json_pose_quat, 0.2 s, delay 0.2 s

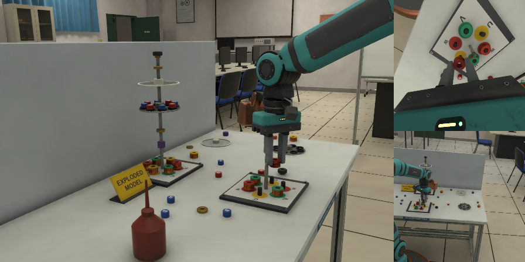R 457 -134 75, 1 0 -100, 57 82 0, 26. Camera 152 695 358, 53 -82 -23, -84 -54 -2
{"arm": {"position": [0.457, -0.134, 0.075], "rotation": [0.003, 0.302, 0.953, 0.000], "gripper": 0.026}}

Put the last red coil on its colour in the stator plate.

{"arm": {"position": [0.429, -0.117, 0.051], "rotation": [-0.002, 0.324, 0.946, 0.000], "gripper": 0.018}}
